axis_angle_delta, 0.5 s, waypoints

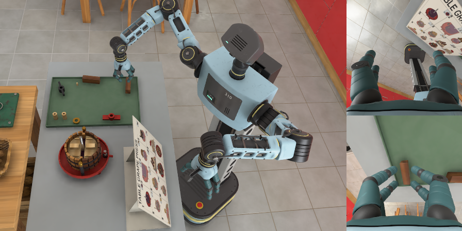R 244 -519 130, -9 11 -99, 67 -73 -14, 27, tips 18 -21 131, 19 22 131, -19 22 131, -19 -22 131. L 488 228 413, 0 0 -100, 0 -100 0, 112, tips 19 66 131, 19 -66 131, -19 -66 131, -19 66 131. Base. Camera 995 477 1453, -47 -39 -79, -74 67 11

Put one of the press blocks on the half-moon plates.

right position: -3.8 -2.5 -3.1; rotation: 0.04 0.10 0.99 8.3; gripper: 2.6; index: 0.0 -0.1 0.0; middle: 0.0 -0.1 0.0; ring: 0.0 0.0 0.0
left position: 0.0 0.0 0.0; rotation: 0.62 -0.78 -0.05 0.1
